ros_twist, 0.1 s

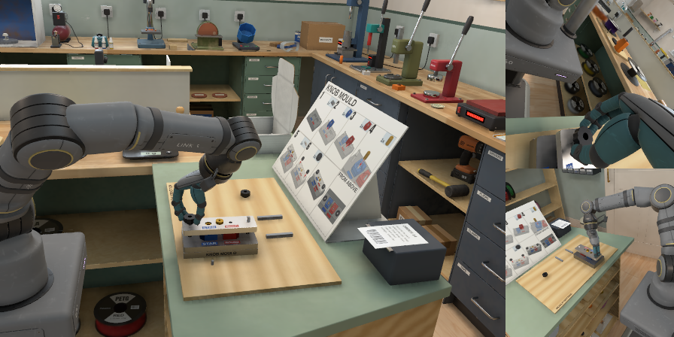R 398 30 940, 1 0 -100, -67 74 -1, 22, tips 13 22 104, 20 56 105, 6 56 105. Base. Camera 305 -785 1398, 24 89 -39, 97 -23 5

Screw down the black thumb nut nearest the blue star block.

twist: {linear: {x: -0.006, y: -0.013, z: -0.010}, angular: {x: 0.01, y: -0.01, z: -2.01}}
gripper: {position: 0.004}
thumb: {thumb_x: 0.018, thumb_y: 0.102, thumb_z: -0.070}
index: {index_x: -0.009, index_y: -0.053, index_z: -0.031}
middle: {middle_x: 0.000, middle_y: -0.050, middle_z: -0.030}
cmd_vel: {linear: {x: 0.000, y: 0.000}, angular: {z: 0.00}}
